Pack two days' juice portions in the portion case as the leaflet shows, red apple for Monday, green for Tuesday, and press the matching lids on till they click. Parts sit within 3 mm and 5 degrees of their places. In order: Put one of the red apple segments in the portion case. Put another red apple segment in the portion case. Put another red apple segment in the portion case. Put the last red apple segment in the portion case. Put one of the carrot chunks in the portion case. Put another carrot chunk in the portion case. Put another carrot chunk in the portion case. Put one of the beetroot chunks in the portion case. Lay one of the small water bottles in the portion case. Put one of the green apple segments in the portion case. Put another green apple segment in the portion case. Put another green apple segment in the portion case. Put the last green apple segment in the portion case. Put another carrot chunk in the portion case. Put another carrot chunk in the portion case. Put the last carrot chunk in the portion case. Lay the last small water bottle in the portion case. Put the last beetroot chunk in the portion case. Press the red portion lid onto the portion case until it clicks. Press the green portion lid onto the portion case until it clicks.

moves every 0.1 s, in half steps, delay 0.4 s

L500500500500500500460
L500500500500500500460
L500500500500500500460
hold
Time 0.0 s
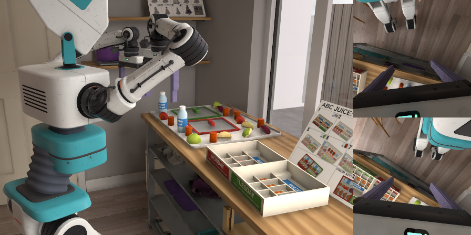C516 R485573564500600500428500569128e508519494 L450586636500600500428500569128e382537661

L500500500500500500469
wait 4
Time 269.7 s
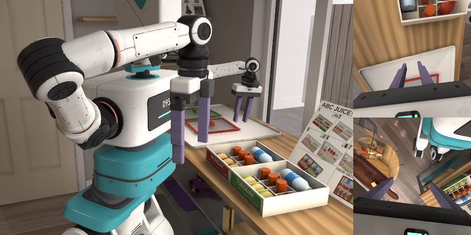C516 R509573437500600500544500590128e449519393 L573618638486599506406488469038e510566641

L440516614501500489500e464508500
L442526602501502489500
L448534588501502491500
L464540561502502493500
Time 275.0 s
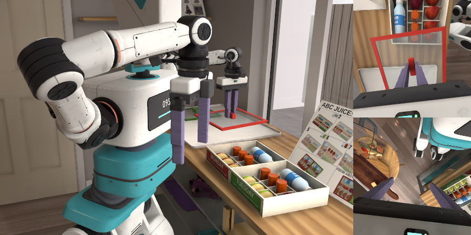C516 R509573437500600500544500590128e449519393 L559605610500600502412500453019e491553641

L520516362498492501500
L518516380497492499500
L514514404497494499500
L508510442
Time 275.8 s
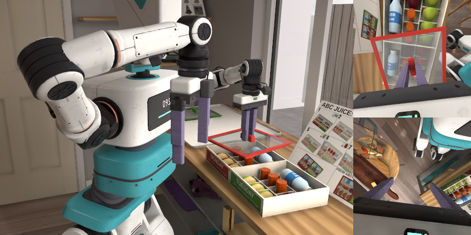C516 R509573436500600500544500590128e449518393 L567611555500600501417500444019e545566625

L500500500
hold
B500500495
B500500485
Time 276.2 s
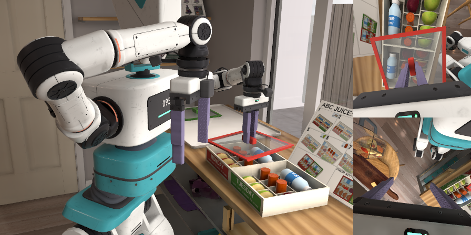C516 R509573437500600500544500590128e449518393 L567611553500600500417500444019e548567622

B500500474
L499500498 B500500465
B500500456
R497500499 B500500447
L499498498 B500500439
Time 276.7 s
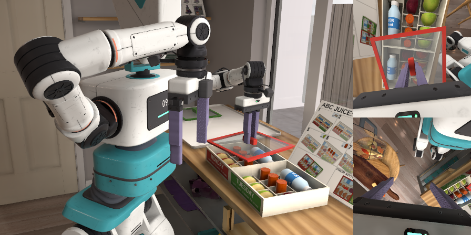C516 R507573436500600500545500589128e447518393 L568611551500600500416500445019e550567620

B500500434
B500500429
B500500425
B500500423
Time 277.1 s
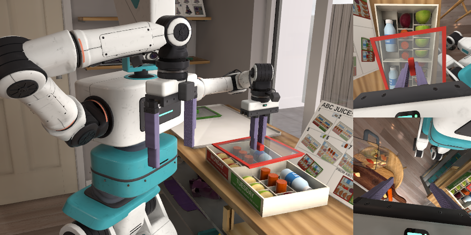C516 R496573430500600500557500582128e430518395 L572612536500600500410500457019e564567607

B500500422
B500500423
B500500425
B500500429
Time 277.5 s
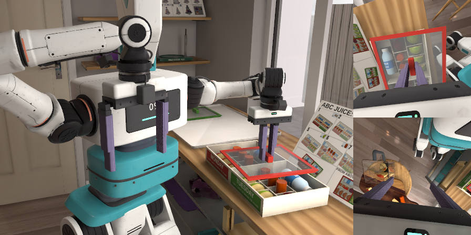C516 R479573424500600500571500570128e405518405 L574611514500600500403500475019e581567582

B500500434
B500500440
B500500447
B500500455
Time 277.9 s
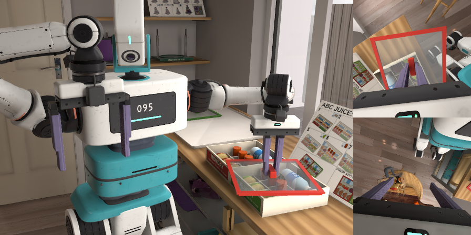C516 R454573422500600500587500549128e380519421 L569611484500600501400500502019e594567551

B500500465
B500500475
R502500499 L501500502 B500500485
B499500495
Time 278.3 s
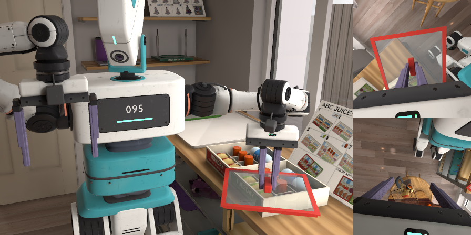C516 R438573425500600500594500533128e364519437 L562611466500600501402500519019e598567525

R502500499 L503500501 B493500507
B484500520
B473499534
R501498504 L499498504498498501500 B462498545
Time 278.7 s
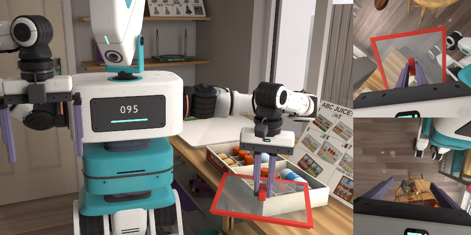C516 R429573427500600500597500523128e357518446 L557611455500600500404500529019e598567513

B454498555
B448497563
L501498502 B443496569
B440496572
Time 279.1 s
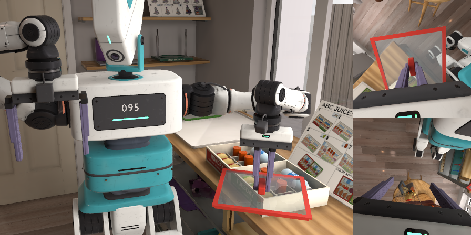C516 R433573432500600500596500529128e360518446 L559612467500600501403500523019e596567528

B440496573
R500500500 L500498500502500499500 B442496572
B446496567
B451497560
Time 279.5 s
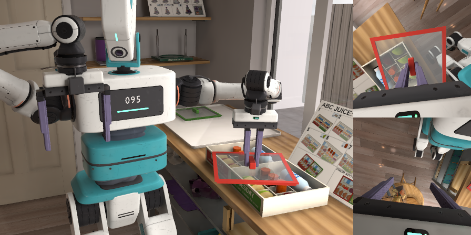C516 R442573450500600500589500546128e368518450 L559612509500600500400500503019e584567576

L499500498 B458498551
B467499541
B477499529
L501500496 B487500516
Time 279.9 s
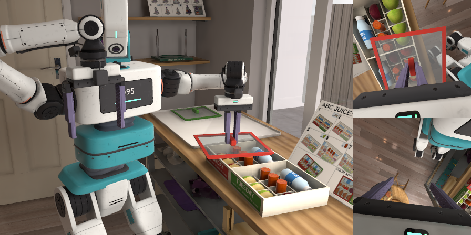C516 R448573473500600500576500565128e376518456 L549611556500600500402500481019e559567626

R499502496
hold
hold
hold
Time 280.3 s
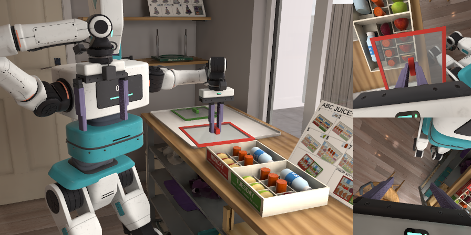C516 R449572486500600500567500574128e380518461 L538611582500600500405500468019e539567653

hold
L506498498
L514498493
L537498483
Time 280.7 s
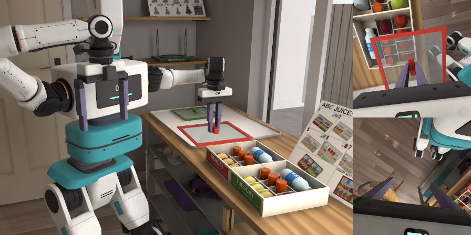C516 R449573487500600500567500575128e380518461 L537611583500600501405500468019e538567654

L560498471
L582502461499502498500
L593508458499502498500
L588514459e521500455
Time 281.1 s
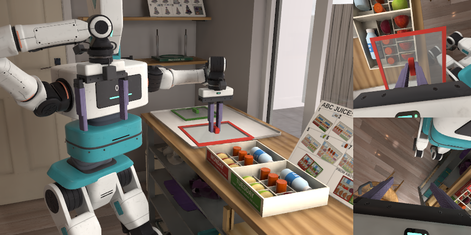C516 R449573487500600500567500575128e380518461 L538611583500600501405500468019e539567653

L574514464e516490465
L551512476e510498473
L527514487
L509514497
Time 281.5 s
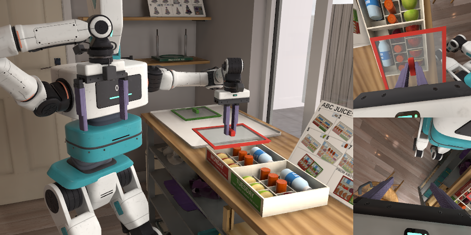C516 R449573487500600500567500575128e380518461 L555612575499600501405499469019e544570644

L502510499
hold
L500502500
hold
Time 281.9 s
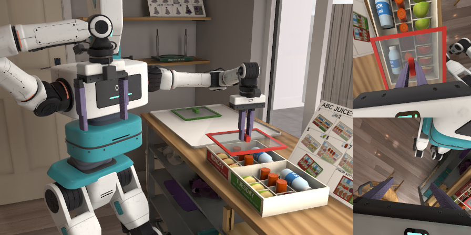C516 R449573487500600500567500575128e380518461 L567615569500600501405500469019e546570637

hold
hold
L496512501499502504500
L494524500501502508500
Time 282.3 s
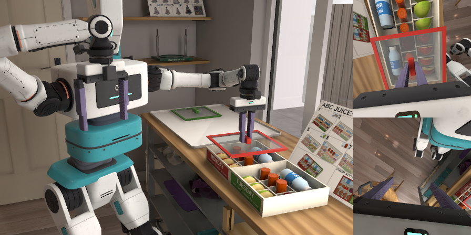C516 R449573487500600500567500575128e380518461 L567617569500600500405500469019e546570638

L496532499
L497534499
L500526500
L503514501
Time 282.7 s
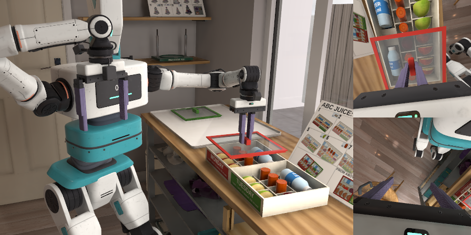C516 R449573487500600500567500575128e380518461 L567619569498600500405498469019e546571638

L508506497
L511502494
L509500495
L507500496499500498500
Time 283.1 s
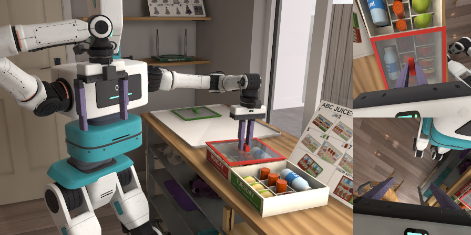C516 R449573487500600500567500575128e380518461 L566625569496600501405497470019e545573638

L505504496499500496500
L505508496496500493500
L504510499
L502510499
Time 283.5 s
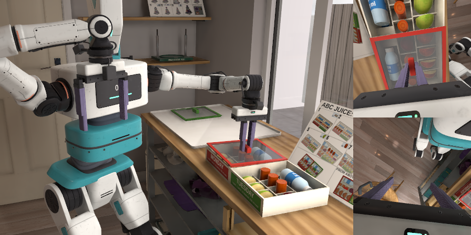C516 R449573487500600500567500575128e380518461 L568626569496600501405497469019e546573637

L500520500499500498500
L500528500
L500530500
hold
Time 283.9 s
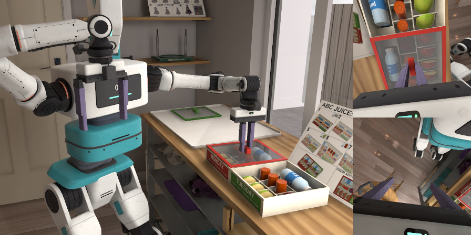C516 R449573487500600500567500575128e380518461 L568627569499600500405499469019e545573639

hold
L498548501
L498566501
L500568500501500502500
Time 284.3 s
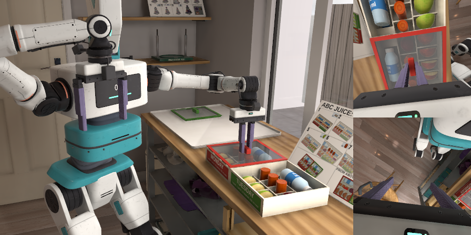C516 R449573487500600500567500575128e380518461 L568628569500600499405500469020e545574639

L506506500
L508508499
hold
hold
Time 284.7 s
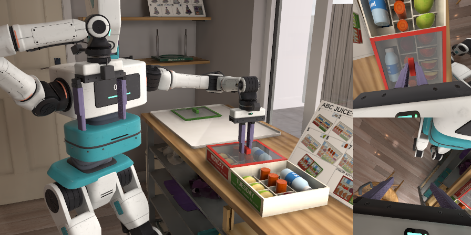C516 R448573487501600500567500575128e380518461 L567628569500600499405500469020e545574639

hold
L508508497498500501520
hold
L508506497
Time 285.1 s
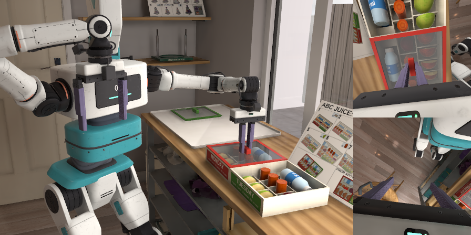C516 R448573487500600500567500575128e380518461 L567628569500600500405500469020e545574639

hold
L495506498498500501500
hold
hold
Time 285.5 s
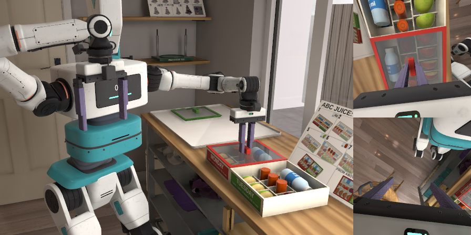C516 R449573487500600500567500575128e380518461 L568628569500600500405500469032e545574639

L497496499
L497482499
L500464500
L499454503
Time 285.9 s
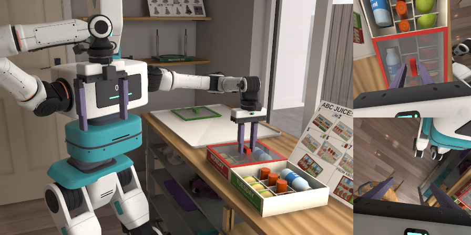C516 R449573487500600500567500575128e380518461 L569628569500600499405500469039e545574639

L495464516
L491480537
L486486570500498500500
L477488601
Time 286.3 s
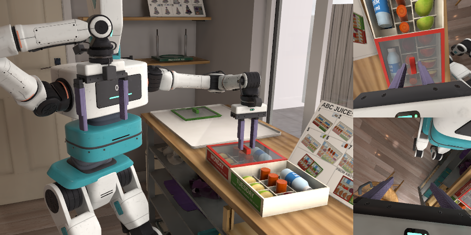C516 R449573487500600500567500575128e380518461 L568622568500600499405500469040e545573639

L474488621
L471488631
L468490634501498502500
L470490635
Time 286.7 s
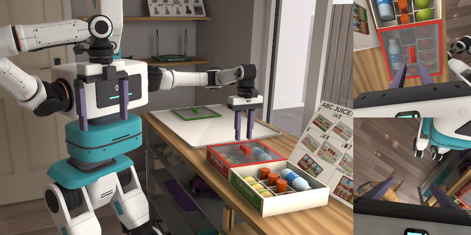C516 R449573487500600500567500575128e380518461 L566617580500600499405500468040e542570646

L471492637503498501500e384450576
L469494637503498501500e380464562
L470496635
L470498635501498502500
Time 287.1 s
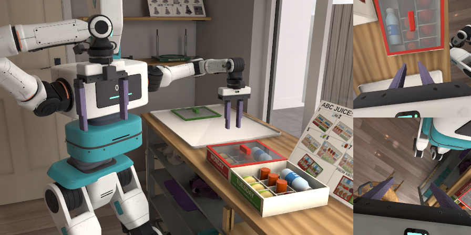C516 R449573487500600500567500575128e380518461 L559615609500600498405500467040e524560671

L470498635
L469498637503498501500e406496515
L470498635
L470500635502498499500
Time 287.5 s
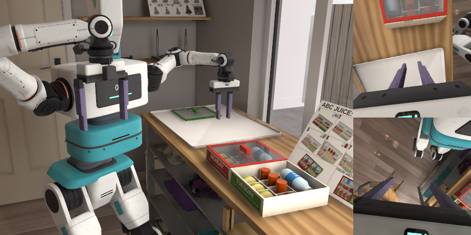C516 R449573487500600500567500575128e380518461 L553614639500600499406499466040e497551686

L470502635
L470504635503498501500e460508499
L470504635e477510500
L470506635e487508500
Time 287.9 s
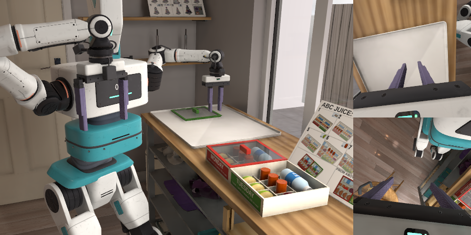C516 R449573487500600500567500575128e380518461 L546613669500600498406499465040e476549689

L471506637e498506501
L473508636503498501500e511508501
L472512634e533508504
L475516631e547512503
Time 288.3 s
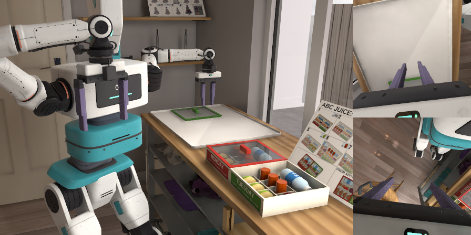C516 R449573487500600500567500575128e380518461 L540614699499600498407499464040e466550689

L478524613504498499500e550520504
L483534592
L487544574
L493554553
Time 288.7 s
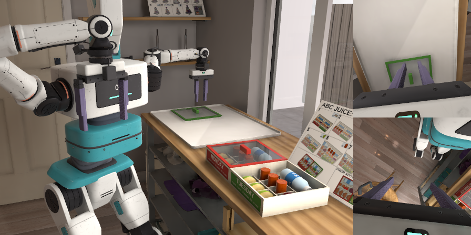C516 R449573487500600500567500575128e380518461 L533617730499600498407498463040e469552690

L498550532
L505532515503500501500
L505516502
hold
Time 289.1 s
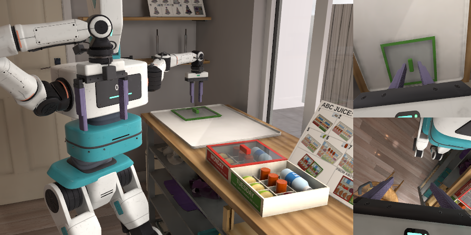C516 R449573487500600500567500575128e380518461 L528625749500600498408499462040e481557690

hold
L501500502
hold
hold
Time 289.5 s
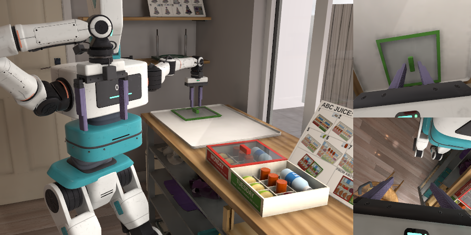C516 R449573487500600500567500575128e380518461 L528631751499600499408499462040e488562689

hold
L502498499
hold
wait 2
B502500505
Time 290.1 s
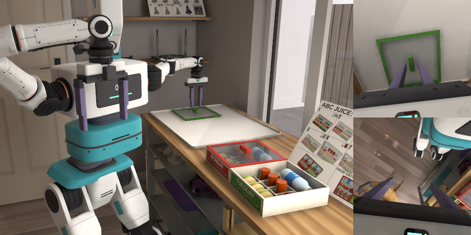C516 R449573487500600500567500575128e380518461 L528631752499600500408499462040e487562689

B510500518
L498500501 B519501536
R506502498 L498500501 B527501550
B530501557
